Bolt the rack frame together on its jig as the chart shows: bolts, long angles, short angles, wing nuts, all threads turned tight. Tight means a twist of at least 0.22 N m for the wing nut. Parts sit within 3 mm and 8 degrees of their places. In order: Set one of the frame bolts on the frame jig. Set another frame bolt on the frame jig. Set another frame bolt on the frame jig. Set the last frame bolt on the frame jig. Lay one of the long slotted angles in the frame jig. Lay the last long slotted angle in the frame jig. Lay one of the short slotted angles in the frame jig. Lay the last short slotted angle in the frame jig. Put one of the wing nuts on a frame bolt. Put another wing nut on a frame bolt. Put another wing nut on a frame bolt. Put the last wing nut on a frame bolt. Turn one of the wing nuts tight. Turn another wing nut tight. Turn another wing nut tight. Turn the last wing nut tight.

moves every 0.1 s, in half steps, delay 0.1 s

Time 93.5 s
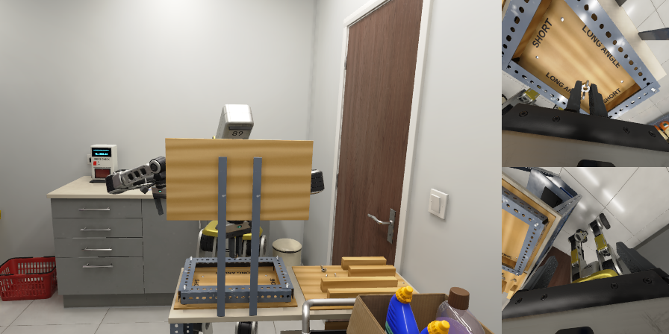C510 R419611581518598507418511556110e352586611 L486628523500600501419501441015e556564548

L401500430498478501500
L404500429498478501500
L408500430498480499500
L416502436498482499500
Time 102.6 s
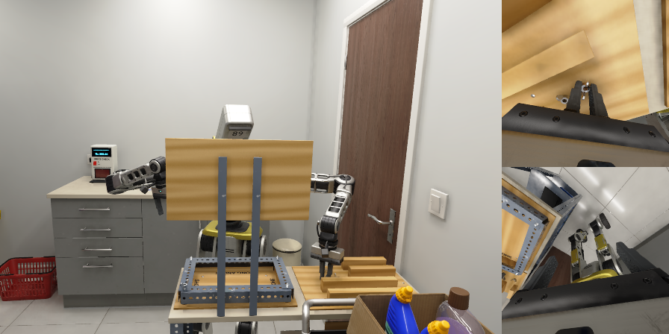C510 R419611581519598507418512556110e352586611 L573656538500600500416500554015e602579601

L500464500
L500440500
L498418499
L493400496
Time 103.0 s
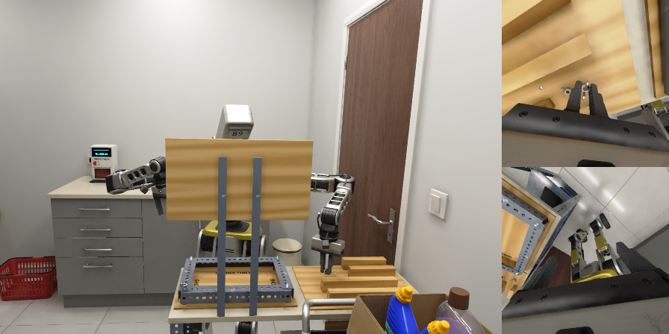C510 R419611581519598507418511556110e352586611 L573646538500600500416500554015e602579603

L483398487
L455432460
L427472435
Re500498500 L411494425e463468396
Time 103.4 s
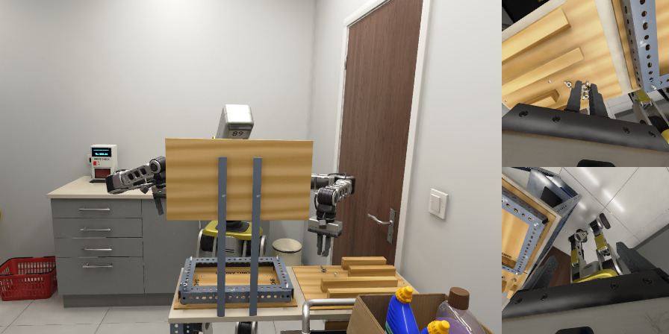C510 R419611581519598507418512556110e352586611 L566629533500600500416500554015e602578599

L409500424e453462397
L412498423498498499500e446472404
L413502425e439480410
L420506431
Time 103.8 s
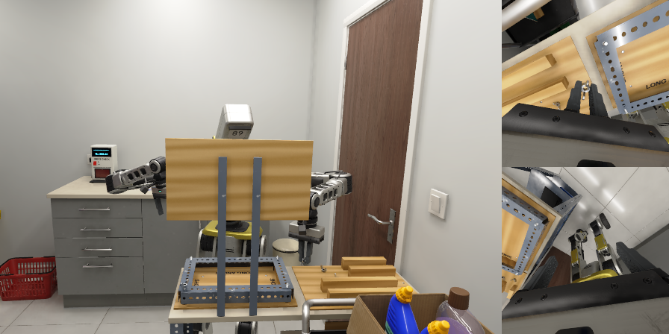C510 R419611581519598507418512556110e352586611 L546628516500600501416500554015e592571576

L430508440
L455518462
L478524481
L493518494
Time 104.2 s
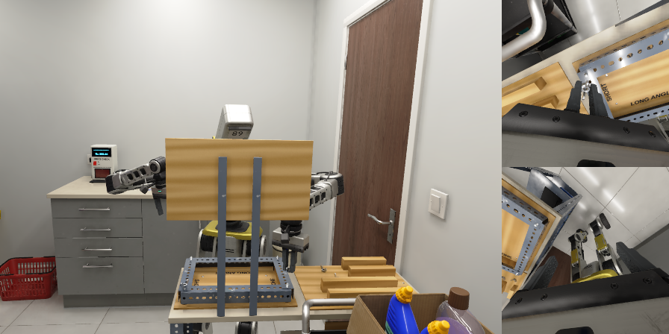C510 R419611581519598507418512556110e352586611 L534631505500600500416500554015e579569561

hold
L500502500500498500500
L502500501
L502500501500500500500
